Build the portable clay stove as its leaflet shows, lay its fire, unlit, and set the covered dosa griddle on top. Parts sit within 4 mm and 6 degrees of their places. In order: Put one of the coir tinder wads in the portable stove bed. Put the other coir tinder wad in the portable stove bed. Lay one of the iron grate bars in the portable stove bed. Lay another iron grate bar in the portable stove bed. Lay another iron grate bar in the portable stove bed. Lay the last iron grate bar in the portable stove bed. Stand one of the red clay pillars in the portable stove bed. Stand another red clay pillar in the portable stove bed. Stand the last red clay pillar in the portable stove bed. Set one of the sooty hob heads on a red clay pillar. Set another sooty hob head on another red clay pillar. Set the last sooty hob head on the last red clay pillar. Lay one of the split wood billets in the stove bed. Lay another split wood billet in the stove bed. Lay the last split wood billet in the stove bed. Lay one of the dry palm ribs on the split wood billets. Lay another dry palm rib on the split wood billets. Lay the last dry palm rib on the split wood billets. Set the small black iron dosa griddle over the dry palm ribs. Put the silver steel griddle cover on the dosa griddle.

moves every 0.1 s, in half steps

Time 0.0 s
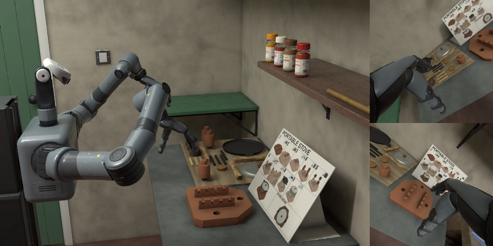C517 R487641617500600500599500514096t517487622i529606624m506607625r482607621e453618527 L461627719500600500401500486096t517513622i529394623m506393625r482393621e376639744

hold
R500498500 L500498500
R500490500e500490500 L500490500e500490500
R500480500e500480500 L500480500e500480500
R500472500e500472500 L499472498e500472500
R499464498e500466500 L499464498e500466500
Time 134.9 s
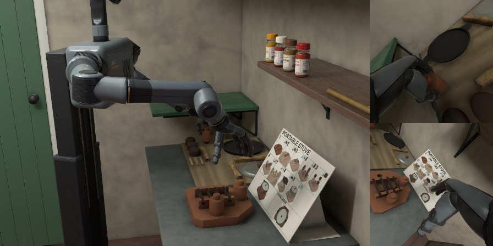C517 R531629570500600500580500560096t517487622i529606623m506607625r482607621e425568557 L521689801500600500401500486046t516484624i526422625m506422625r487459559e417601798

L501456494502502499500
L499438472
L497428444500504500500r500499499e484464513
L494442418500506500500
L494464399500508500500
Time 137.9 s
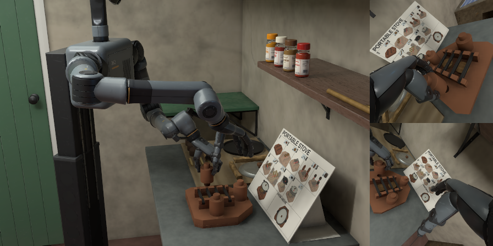C517 R530629570500600500580500560096t517487622i529606623m506607625r482607621e425568557 L514678649500600500407500537046t516484624i526422625m506422625r486458557e454639741

L500518496
L498510501t504471493
L499502503
hold
hold
hold
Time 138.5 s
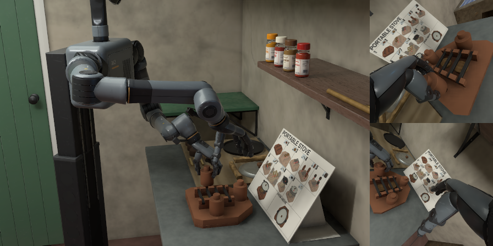C517 R531629570500600500580500560096t517487622i529606623m506607625r482607621e425568557 L515680649500600500407500537046t517484624i526422625m506422625r486458557e454639740

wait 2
L499500498
L499504498502500499500
L498508497
L499508498
L500506500
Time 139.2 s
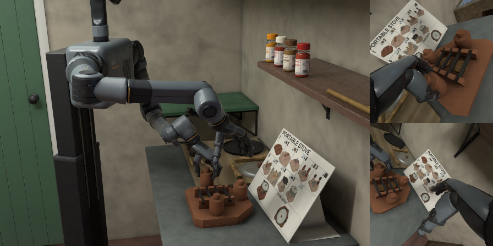C517 R531629570500600500580500560096t517487622i529606623m506607625r482607621e425568557 L514682649500600500407500537046t517484624i526422625m506422625r486458557e454639740

L500506500
L498508501
L498508501
L500508500
L500508500
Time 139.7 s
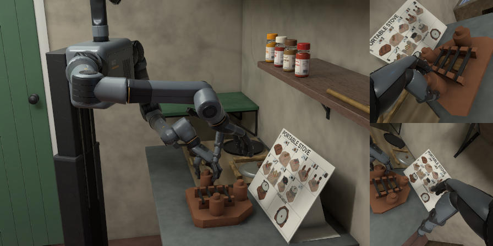C517 R531629570500600500580500560096t517487622i529606623m506607625r482607621e425568557 L514685649500600501407500537046t517484624i526422625m506422625r486458557e454639740

L500508500
L498510501
L498510501
L500506500
L500504500
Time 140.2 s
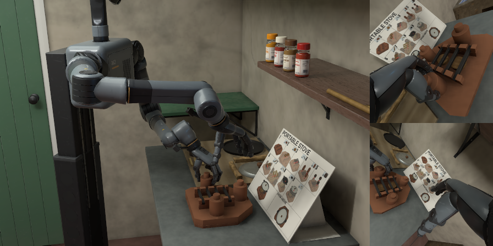C517 R531629570500600500580500560096t517487622i529606623m506607625r482607621e425568557 L514688649500600501407500537046t517484624i526422625m506422625r486458557e453639740

L500502500
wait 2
L498502501t501483497i499508499m500509498
Lt500498500i500501500m500501500
Lt500501500i500499500m500499500
Lt500501500i500499500m500499500
Lt500502500i500498500m500498500
Lt500502500i500498500m500498500
Lt500506500i501494500m500494500r500501503
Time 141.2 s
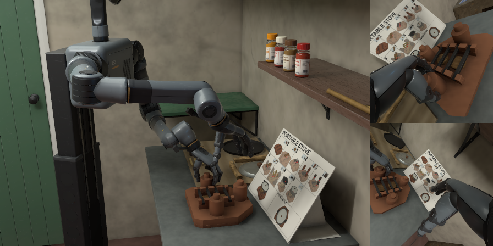C517 R530629570500600500580500560096t517487622i529606623m506607625r482607621e425568557 L514688649500600500407500537052t517487624i527419625m506418625r486458557e453639740

Lt500505500m500495500r500502506
Lt500503500i500498500m500498500r500502506
Li500501500m500501500r500501506
Lt500499500r500500504
Lr500500503
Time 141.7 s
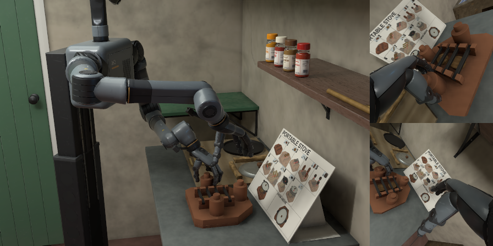C517 R530629570500600500580500560096t517487622i529606623m506607625r482607621e425568557 L514688649500600500407500537060t517492624i527415625m506415625r487460565e453639740

hold
hold
L500490500
L500470500
L500448504
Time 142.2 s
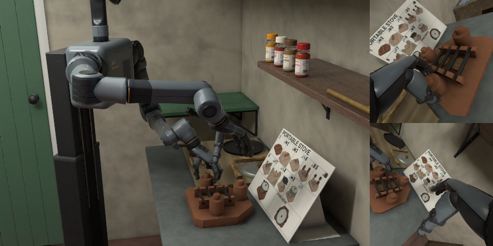C517 R530629570500600500580500560096t517487622i529606623m506607625r482607621e425568557 L514684649500600500407500537059t517491624i527415625m506415625r487460566e453639740

L501428516500498500500
L502436544501494502500e500496529
L503470579501492502500
L505498604500488500500
L504510612500486500500
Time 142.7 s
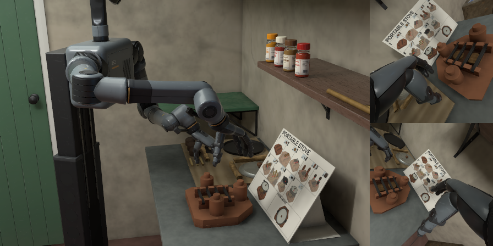C517 R530629569500600500580500560096t517487622i529606623m506607625r482607621e425568557 L515674664500600500405500532059t517491624i527415625m506415625r487460566e449638751

L504512612500484500500
L504512612502482499500e457480573
L501512612502482499500e456474572
L500512610500482500500
L497512609500482500500
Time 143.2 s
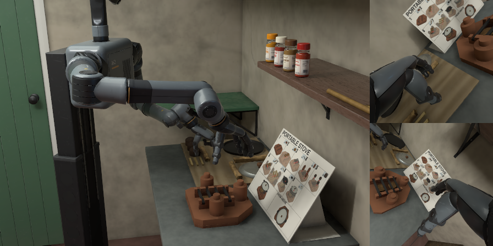C517 R531629570500600500580500560096t517487622i529606623m506607625r482607621e425568557 L515677695500600500401500516059t517491624i527415625m506415625r487460566e436632771

L494512611502480499500
L491512611502480499500
L489512612500480500500e447458546
L488512610500480500500e449454543
L485512610502480499500e449454535
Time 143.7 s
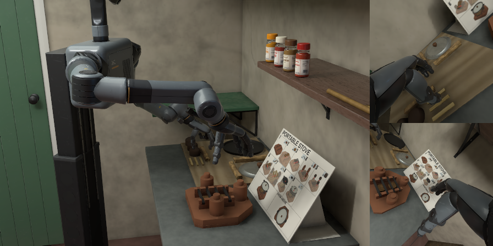C517 R530629570500600500580500560096t517487622i529606623m506607625r482607621e425568557 L513680725500600499400500497059t517491624i527415625m506415625r487460566e420621784

L483512609502480499500
L480512608500480500500
L478512610501482502500
L478512610503482501500
L477510608502484499500e458458513
